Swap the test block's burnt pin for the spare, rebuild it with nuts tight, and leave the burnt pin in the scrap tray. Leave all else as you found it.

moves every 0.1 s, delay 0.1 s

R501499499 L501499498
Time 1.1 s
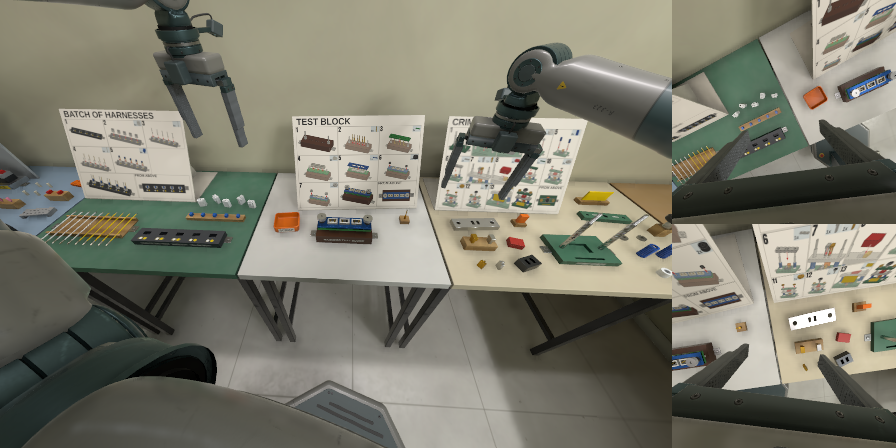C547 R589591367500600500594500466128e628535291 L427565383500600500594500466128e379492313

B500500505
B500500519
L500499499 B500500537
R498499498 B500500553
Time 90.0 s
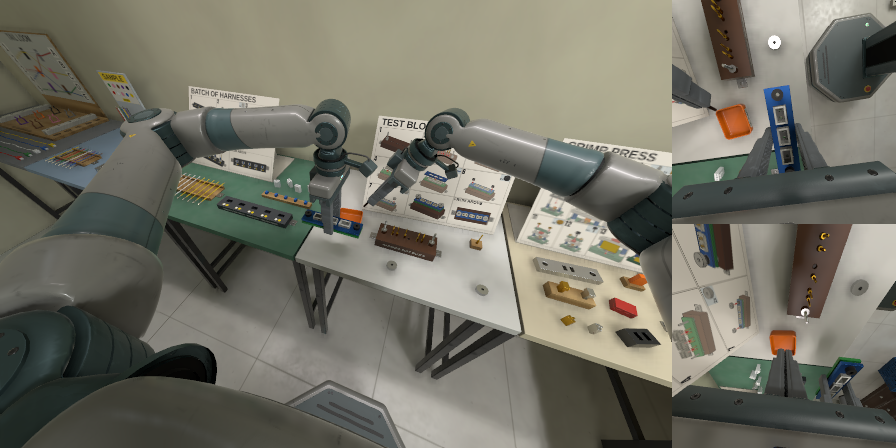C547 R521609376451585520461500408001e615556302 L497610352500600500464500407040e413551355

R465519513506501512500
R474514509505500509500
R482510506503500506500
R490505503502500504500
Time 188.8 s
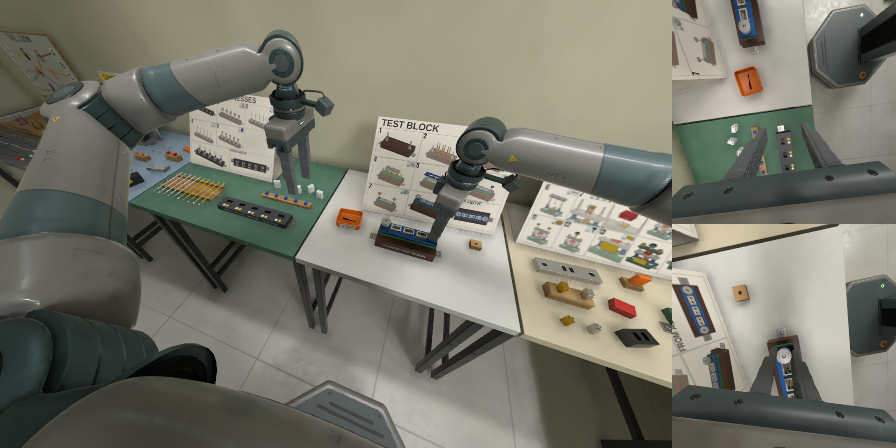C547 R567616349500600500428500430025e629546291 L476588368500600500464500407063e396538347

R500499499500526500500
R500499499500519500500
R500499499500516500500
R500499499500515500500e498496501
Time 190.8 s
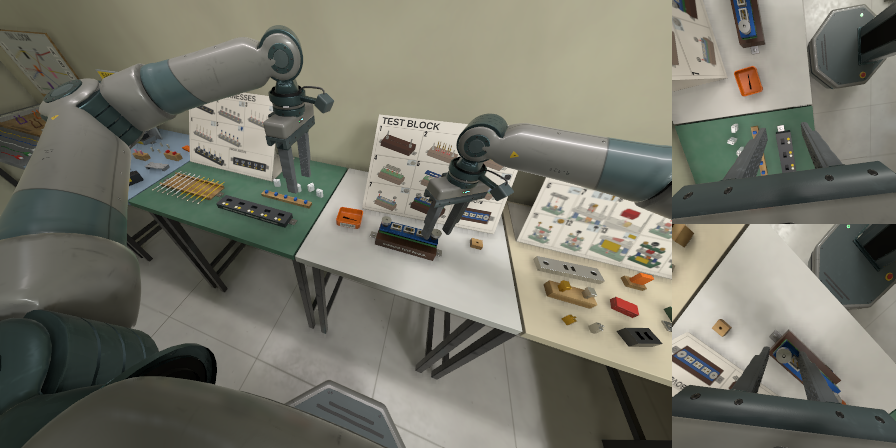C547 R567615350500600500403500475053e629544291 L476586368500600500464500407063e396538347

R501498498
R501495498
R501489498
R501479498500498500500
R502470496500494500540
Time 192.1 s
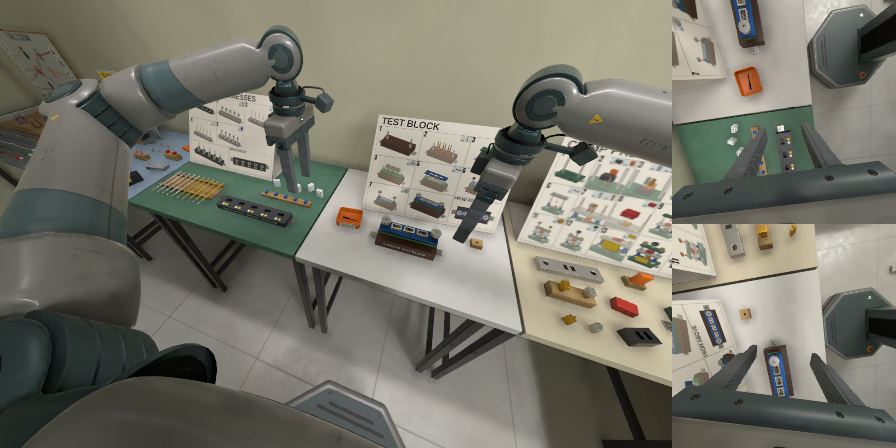C547 R576591335500600501449501414098e640533278 L476586368500600500464500407063e396538348

R507491488499484500500
hold
R501498497500497500500
hold
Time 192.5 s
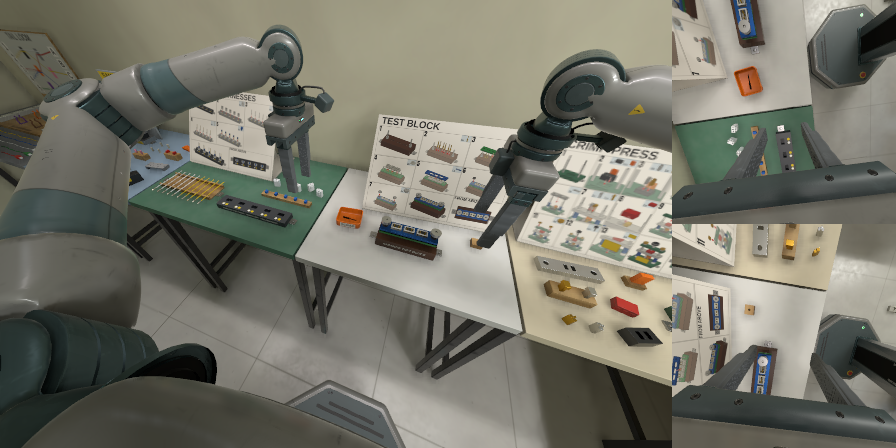C547 R579589332500600500466500406098e642533276 L476586368500600500464500407063e396538348

R500499499
hold
hold
hold
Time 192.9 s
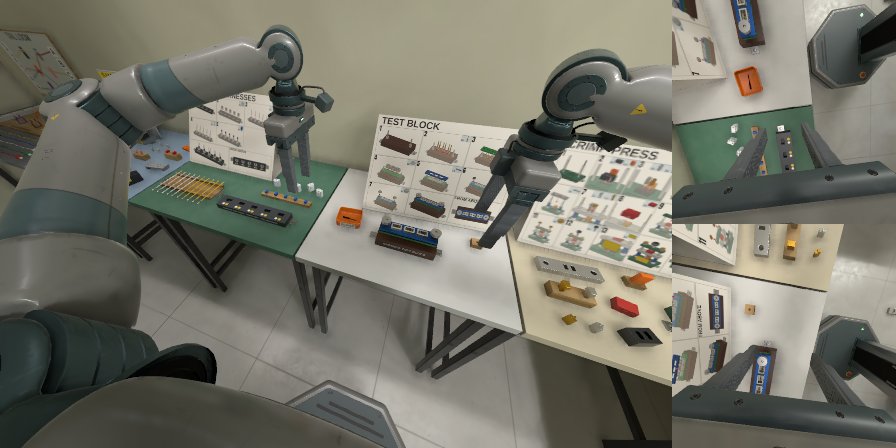C547 R579588332500600500467500406098e642533276 L476586368500600500464500407063e396538348

hold
hold
hold
hold
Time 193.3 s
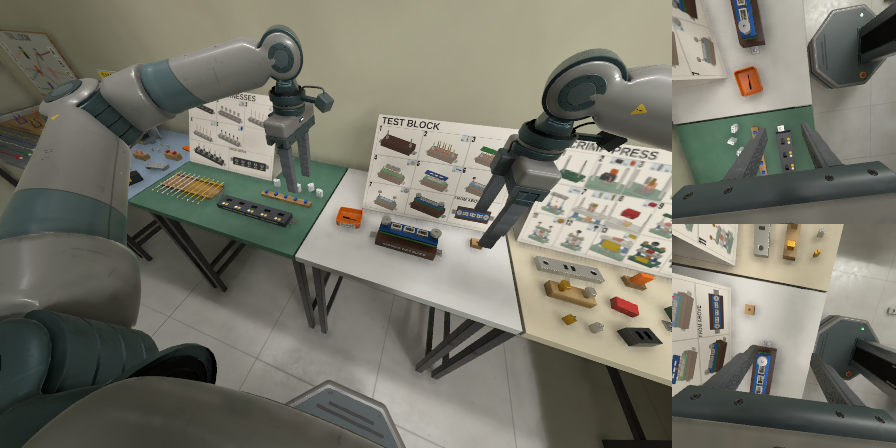C547 R579588332500600500467500406098e642533276 L476586368500600500464500407063e396538348

hold
hold
hold
hold
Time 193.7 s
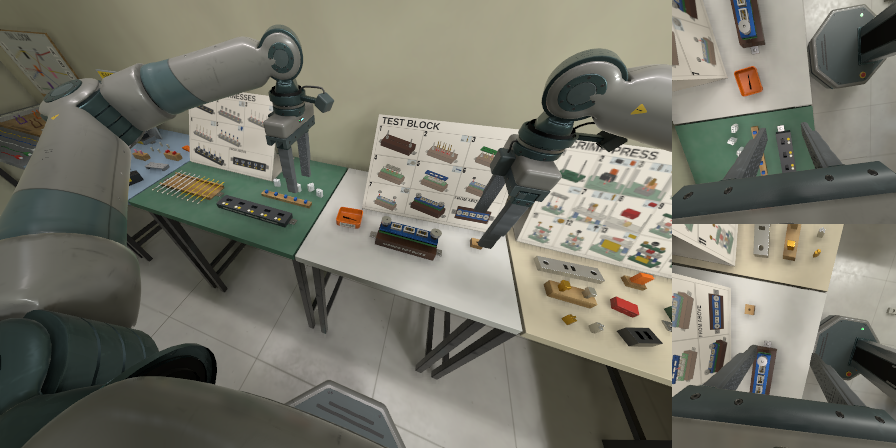C547 R579588332500600500467500406098e642533276 L476586368500600500464500407063e396538348

done
